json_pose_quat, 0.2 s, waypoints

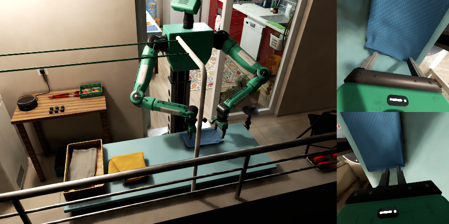R 526 -101 882, -7 0 -100, 100 -1 -7, 20. L 482 139 832, -3 0 -100, -99 -16 3, 88. Base. Camera 1773 -547 2013, -79 19 -58, 23 97 1
{"right": {"position": [0.526, -0.101, 0.882], "rotation": [0.024, -0.710, -0.704, 0.028], "gripper": 0.020}, "left": {"position": [0.482, 0.139, 0.832], "rotation": [0.011, 0.760, -0.649, -0.013], "gripper": 0.088}, "base": [0.000, 0.000, 0.000]}

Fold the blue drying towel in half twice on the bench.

{"left": {"position": [0.483, 0.138, 0.828], "rotation": [0.011, 0.762, -0.648, -0.013]}}
